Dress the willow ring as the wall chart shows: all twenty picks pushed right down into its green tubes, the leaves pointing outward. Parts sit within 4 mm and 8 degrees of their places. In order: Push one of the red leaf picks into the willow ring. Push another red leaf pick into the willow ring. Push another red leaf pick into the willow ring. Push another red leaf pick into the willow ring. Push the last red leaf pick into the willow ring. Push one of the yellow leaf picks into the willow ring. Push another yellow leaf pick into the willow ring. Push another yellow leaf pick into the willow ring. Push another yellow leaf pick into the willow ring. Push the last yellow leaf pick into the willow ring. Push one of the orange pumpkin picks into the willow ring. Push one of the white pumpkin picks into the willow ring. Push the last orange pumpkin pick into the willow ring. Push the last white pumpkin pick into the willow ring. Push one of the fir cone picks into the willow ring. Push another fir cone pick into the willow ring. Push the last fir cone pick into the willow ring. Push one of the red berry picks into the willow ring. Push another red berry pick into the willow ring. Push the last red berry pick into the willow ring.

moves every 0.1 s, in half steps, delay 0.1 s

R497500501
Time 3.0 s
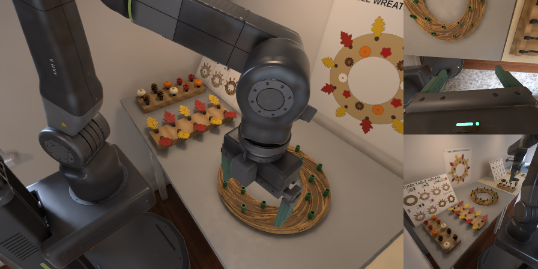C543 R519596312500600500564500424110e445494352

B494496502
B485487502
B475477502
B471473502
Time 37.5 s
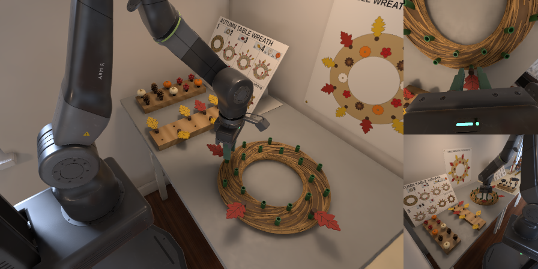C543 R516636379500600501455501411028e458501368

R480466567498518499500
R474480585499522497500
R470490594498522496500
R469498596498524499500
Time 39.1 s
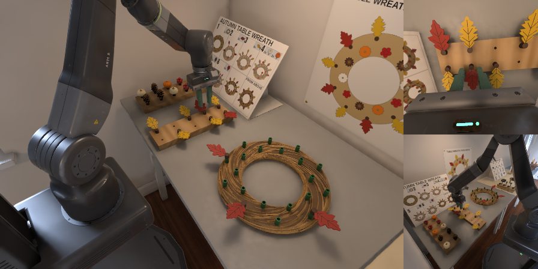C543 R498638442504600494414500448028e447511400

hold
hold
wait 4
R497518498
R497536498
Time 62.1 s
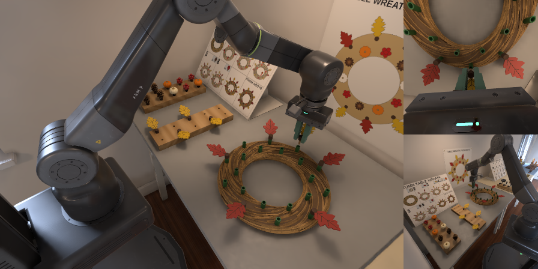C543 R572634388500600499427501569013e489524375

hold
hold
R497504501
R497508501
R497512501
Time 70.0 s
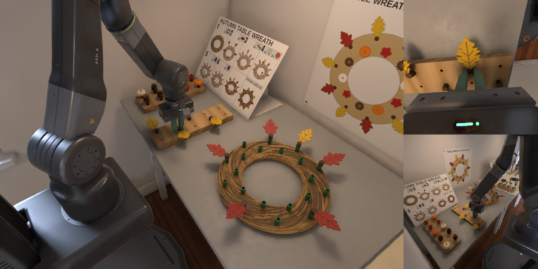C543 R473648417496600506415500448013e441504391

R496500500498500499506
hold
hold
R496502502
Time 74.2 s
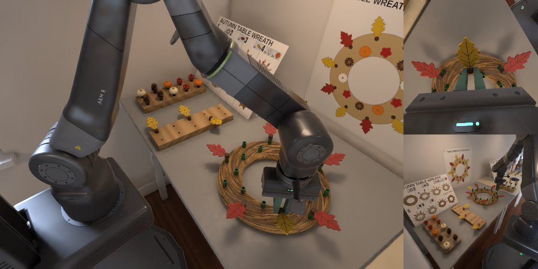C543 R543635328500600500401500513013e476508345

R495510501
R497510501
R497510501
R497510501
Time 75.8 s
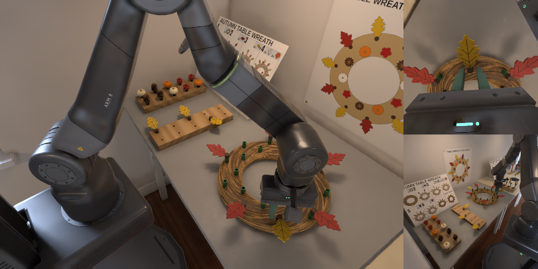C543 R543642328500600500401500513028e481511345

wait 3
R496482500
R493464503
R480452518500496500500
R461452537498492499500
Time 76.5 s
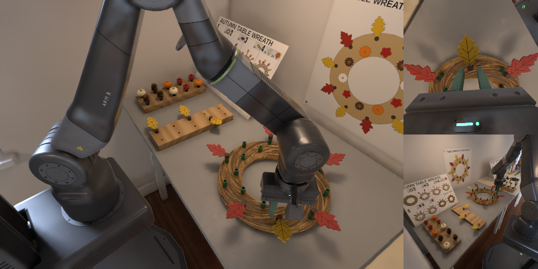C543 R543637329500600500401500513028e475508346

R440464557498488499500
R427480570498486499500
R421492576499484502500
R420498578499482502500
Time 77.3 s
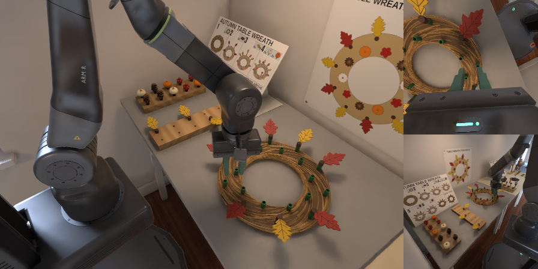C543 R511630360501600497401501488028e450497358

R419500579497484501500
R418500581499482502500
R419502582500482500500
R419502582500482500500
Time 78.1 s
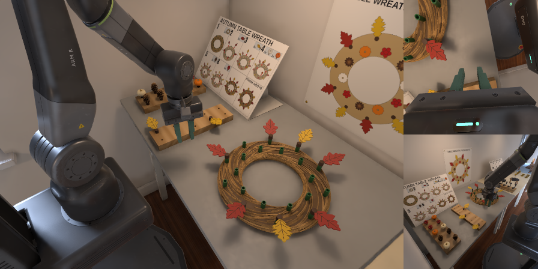C543 R477630393503600495407501463028e431494366

R419504582499482502500
R419506582500484500500
R423518577500484500500
R432530566499484502500
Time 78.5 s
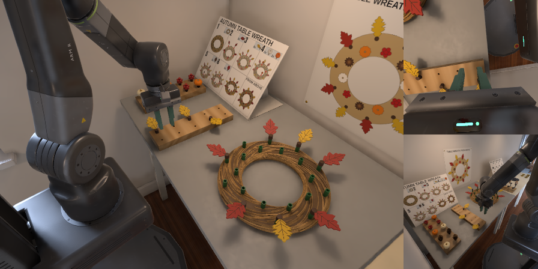C543 R462631408504600494412501453028e425495373

R456536546
R478532524
R490520508502500501500
hold
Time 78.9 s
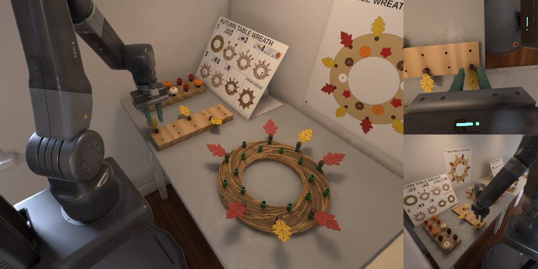C543 R455637416504600494415500448028e424498382

hold
hold
R497520501
R496536500
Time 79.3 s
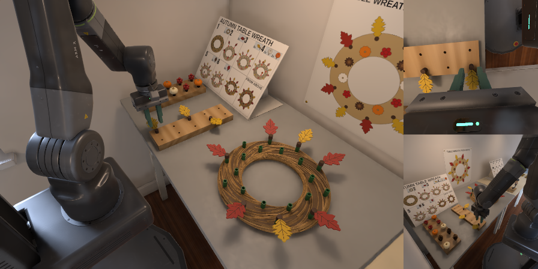C543 R455639416504600494415500448028e425498384

R497542498
R497540498
R497532498
R496520500
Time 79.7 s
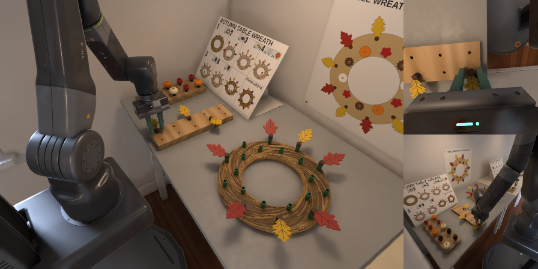C543 R455647415504600494415500448028e427502393

R496510500
hold
hold
R497500501500500500482
hold
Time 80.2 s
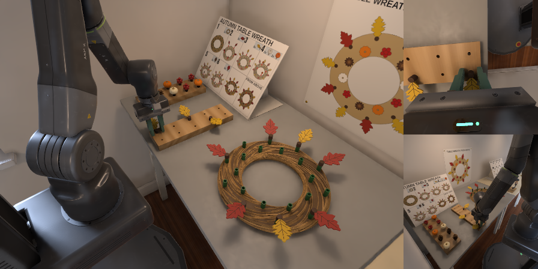C543 R455648415503600494415500448028e427503394

R496502500
hold
hold
hold
hold
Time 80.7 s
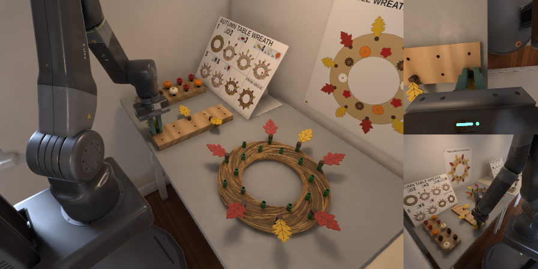C543 R455648415503600494415500448013e427503394

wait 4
R496504500
hold
hold
R495494501
R495482501
R495466501
R496454502500498500500
R502442497500492500500
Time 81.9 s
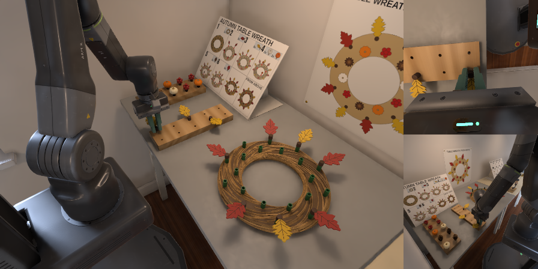C543 R454642415503600494415500448013e425499386

R513434487500484500500
R530438467500474500500
R546450451500466500500
R558472439500462500500
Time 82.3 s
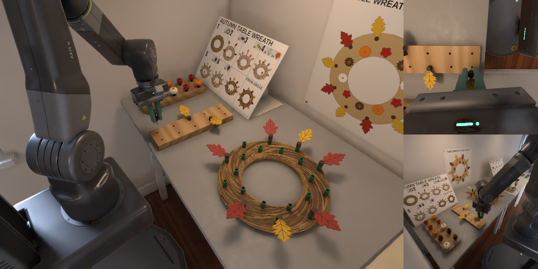C543 R460629410503600496424500436013e424493368

R563490435501462498500
R565500432501462498500
R563502431500462500500
R563502431500462500500
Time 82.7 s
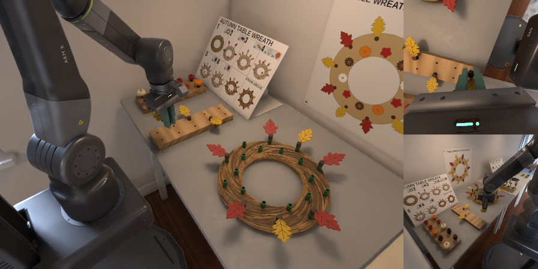C543 R474626396503600499445501417013e427492361

R566502430500462500500
R566502430500462500500
R566502430497462501500
R566502430497464501500
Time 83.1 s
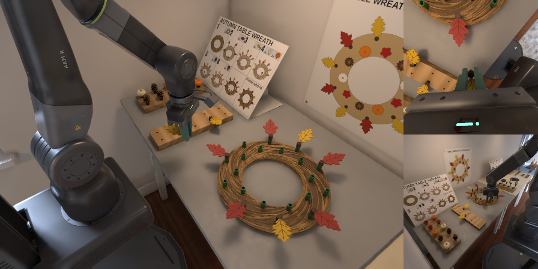C543 R489626381502600501470501404013e433493358

R566504430500464500500
R566504430500462500500
R565508432497462501500
R559524438497464501500
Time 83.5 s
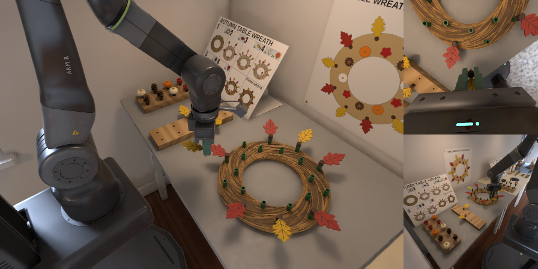C543 R503626366501600501498501400013e443494356

R551538447499468502500
R533540466500478500500
R513536482498490499500
R500522496
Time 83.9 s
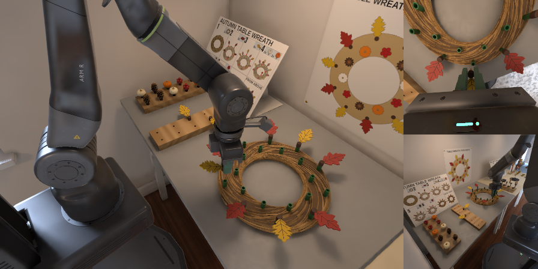C543 R513633357499600501518501402013e455498357

hold
hold
R497500501
hold
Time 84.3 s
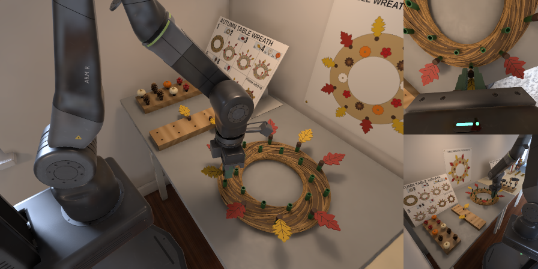C543 R513635357500600501518501402013e456499357

hold
R497500501
R499498502
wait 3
R496504500
R496508500
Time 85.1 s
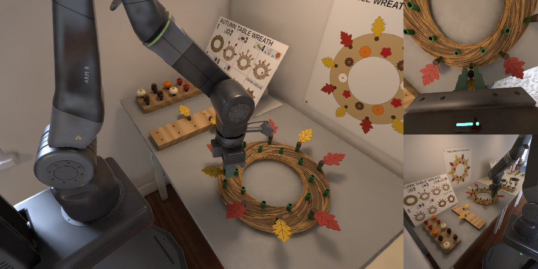C543 R514634357500600501518501402013e456499357

R496510500
R496510500
R496510500
R497512501
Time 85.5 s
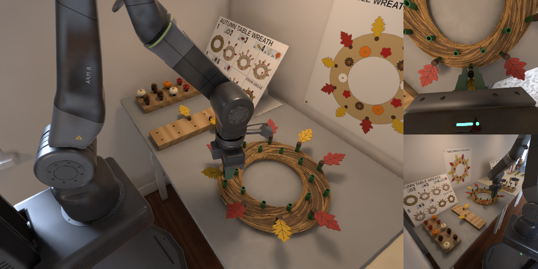C543 R513636356500600501518501402013e458499358

R497512501
R497510501
R496510502
R496510502
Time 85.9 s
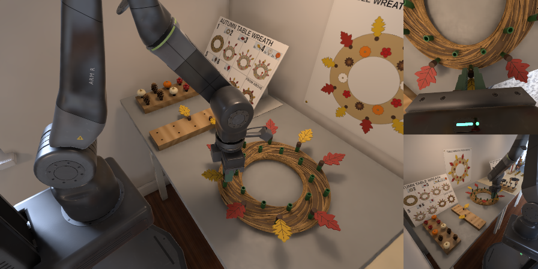C543 R513639356500600501518501402013e460500358

R497510501
R496510500
R496512500
R497510501
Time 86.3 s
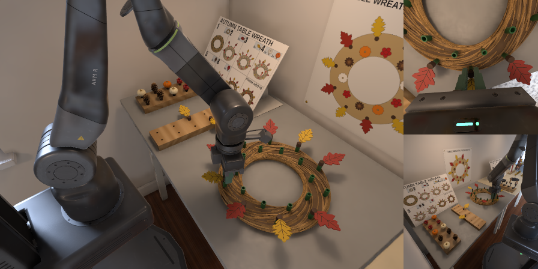C543 R513641356500600501518501402013e462501359

R497508501500500500515
hold
hold
hold
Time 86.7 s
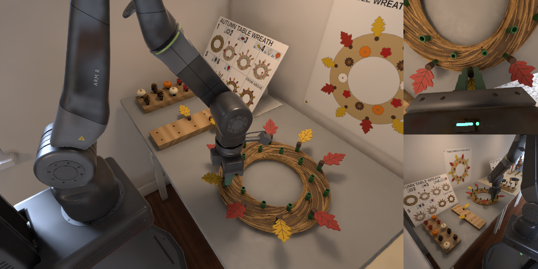C543 R513642356500600501518501402028e463502359

hold
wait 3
R497484501
R495466504
R490454520501508498500
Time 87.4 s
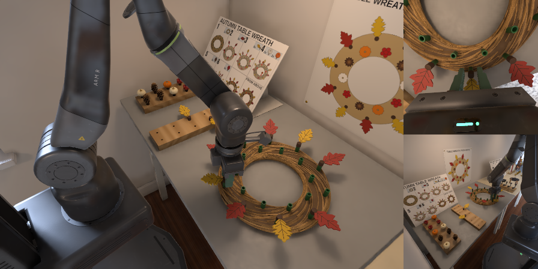C543 R513640356500600501518501402028e459500358

R482454541499518497500
R473464563498526499500
R466478578500534500500
R465492584501538498500
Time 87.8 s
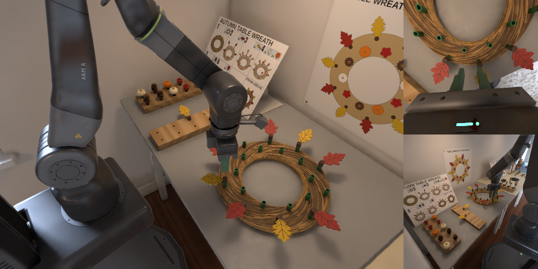C543 R509631366501600500503500400028e449497360

R464500586499538497500
R464502586499536497500
R464502586501536498500
R464502586501538498500
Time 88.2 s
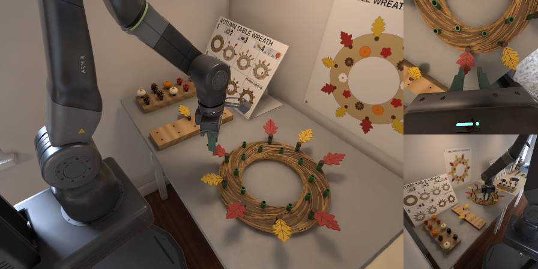C543 R502630384503600499475500403028e444496367

R464502586501538498500
R464502586501538498500
R464502586499538497500
R464502586498538499500
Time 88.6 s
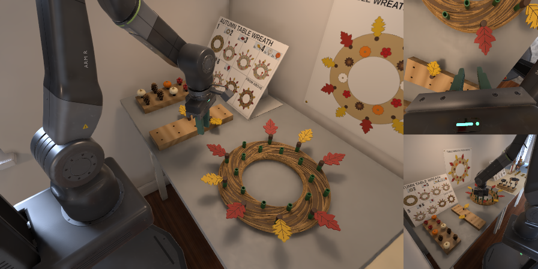C543 R495630402504600498449500414028e441498375

R464502586500538500500
R464504586500538500500
R463508583499536497500
R466518578498536499500
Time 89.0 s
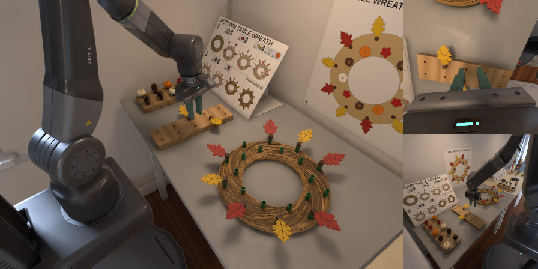C543 R487631423505600495425500434028e439500384

R470528568500532500500
R480534544500522500500
R487530520500510500500
R494518506
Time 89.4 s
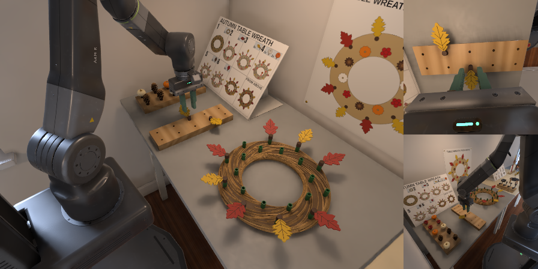C543 R483636433504600494415500447028e439505394

hold
R497502501501500498500
hold
hold
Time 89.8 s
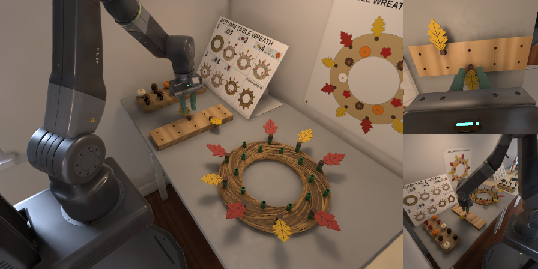C543 R483638433504600494415500448028e439505395

R497518498
R497534498
R498542499500502500500
R499538497
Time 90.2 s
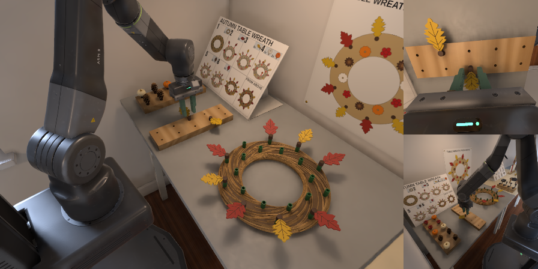C543 R483642433504600494415500448028e441508398

R498530496500500500500
R497520498
hold
hold
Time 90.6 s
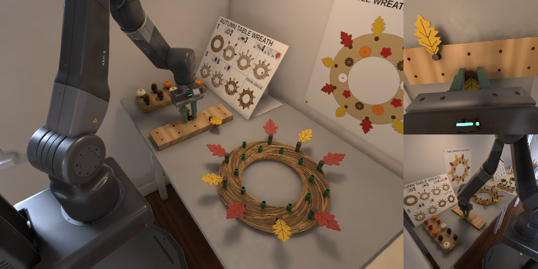C543 R484648432504600494415500448028e443510401

R497502501500500500482
hold
hold
hold
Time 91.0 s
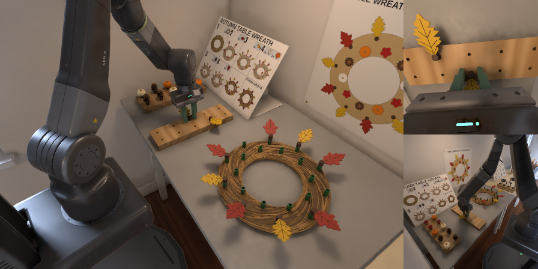C543 R484648433504600494415500448028e443510401

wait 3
R496500500500500500497
R496500500500500500497
R496502500500500500497
R497502501498500499497
R497502501498500499506
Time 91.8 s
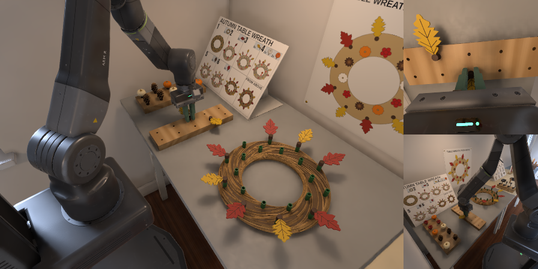C543 R484648432503600494415500448013e443510401

hold
hold
R495492501
R495478501
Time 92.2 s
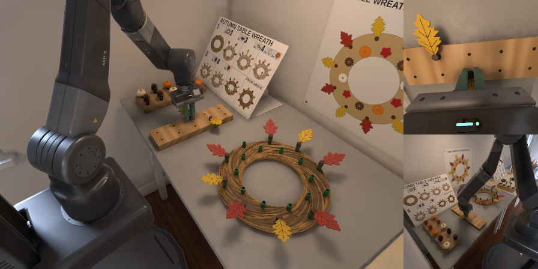C543 R484647433504600494415500448013e443510401

R493464503
R496454502
R504442498
R515436488502502501500
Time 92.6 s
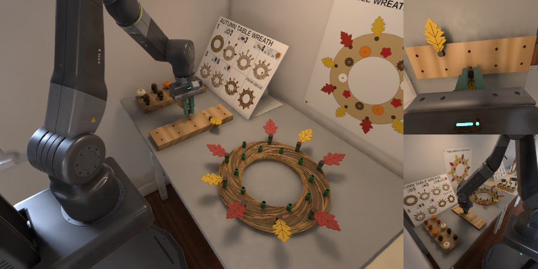C543 R484637433504600494415500448013e440505394

R532438470
R551448454502502501500
R565468444502502501500
R570488440
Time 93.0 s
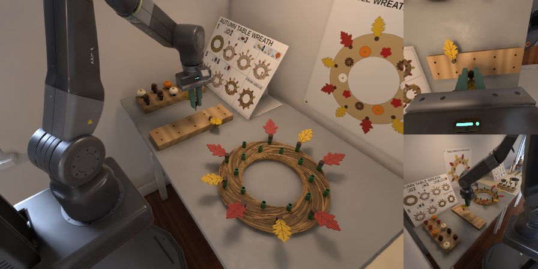C543 R495626424502600496414500449013e441500383

R571500438500502500500
R574502437502502501500
R575502435503502499500
R573502434501502498500
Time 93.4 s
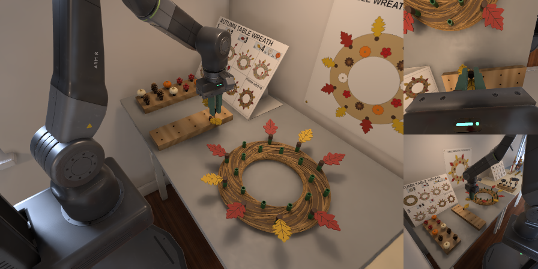C543 R511626410501600498413500450013e449501378

R572504436500502500500
R570510440500502500500
R564524445502502501500
R550536456
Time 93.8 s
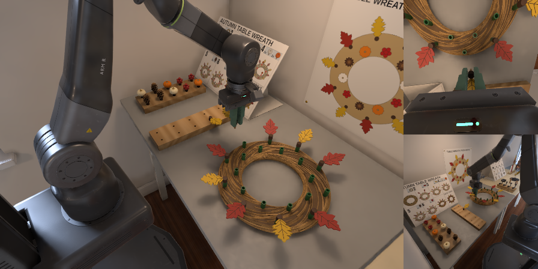C543 R527628397500600499413499452013e460504374

R528538473
R511530490
R500516500
R497506501
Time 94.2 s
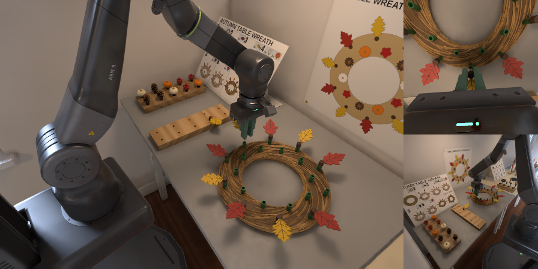C543 R531634393500600499412499452013e466507375

hold
hold
R496502502
R496506502
R496510502
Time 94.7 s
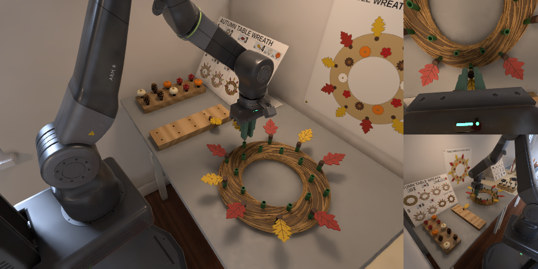C543 R531635393500600499412500452013e466507376

R497512501
R496512500
R496510500
R497510501
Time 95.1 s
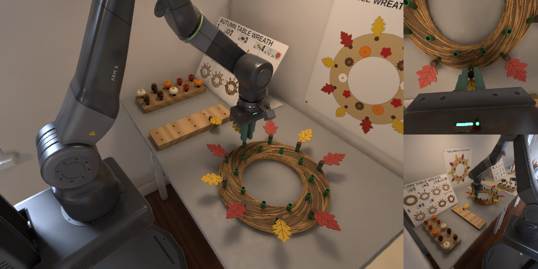C543 R531637393500600499412500452013e467508376

R497510501
R497512501
R496510500
R496510500
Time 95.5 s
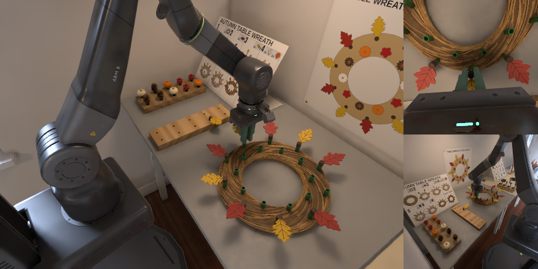C543 R531640393500600499412500452013e469509377

R496510500
R497512501
R497512501
R497508501501500498515
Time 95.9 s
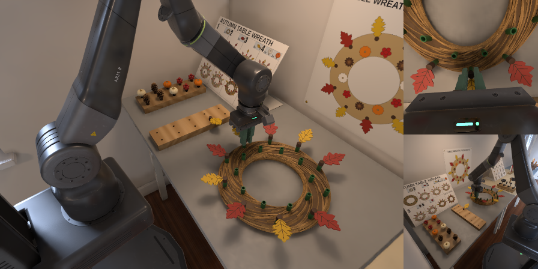C543 R531642393500600499413500452013e470510378

hold
hold
hold
hold
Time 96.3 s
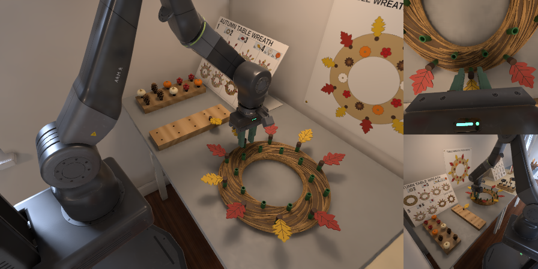C543 R531642393501600500412500452028e470510378

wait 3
R496484500
R493466503
R484454518
R472454539502500501500
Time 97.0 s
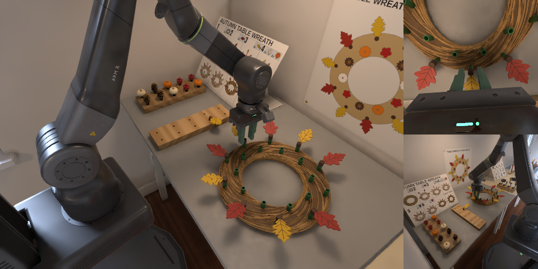C543 R529635396501600500412501452028e466507376

R455464562503498502500
R443478578503498502500
R436492585503498502500
R435500587503498502500
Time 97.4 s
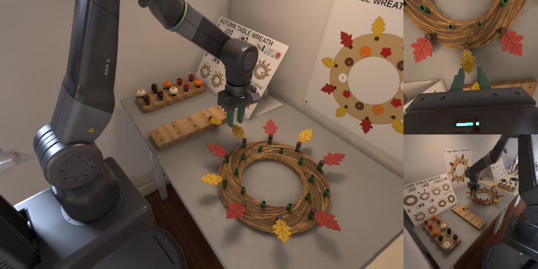C543 R519631410499600502413500450028e457505380

R437502588503498502500
R438506586505498503500
R442518579505498503500
R449530568503498502500
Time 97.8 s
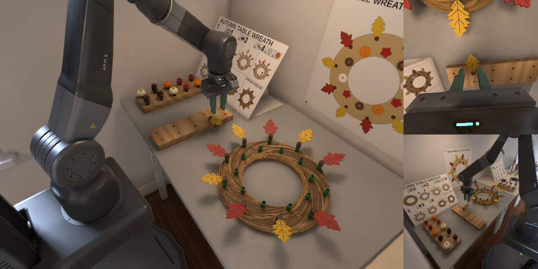C543 R507632428498600505414500449028e452506387

R467534543
R484528518
R495518504502500501500
hold
